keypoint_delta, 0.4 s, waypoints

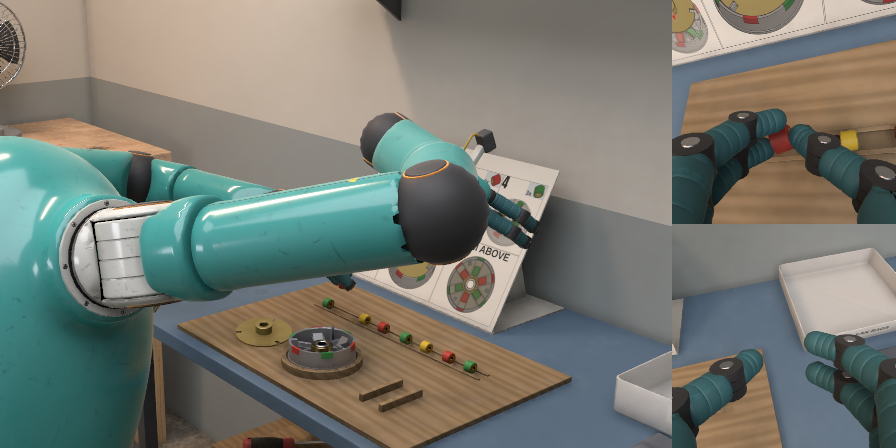R 237 389 1265, 73 57 37, 46 -1 -89, 27, tips 0 -23 146, 12 21 146, -12 22 146. L 16 590 1623, 44 67 60, 55 32 -77, 5, tips 0 12 146, 12 -7 146, -12 -13 147. Base. Camera 674, 0 29 96, 100 0 0

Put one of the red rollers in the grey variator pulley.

R500500500502500496498500504t500501500i500500500m500500500 L512469453454520506452526493t500497499i500500500m500505498 B500500500
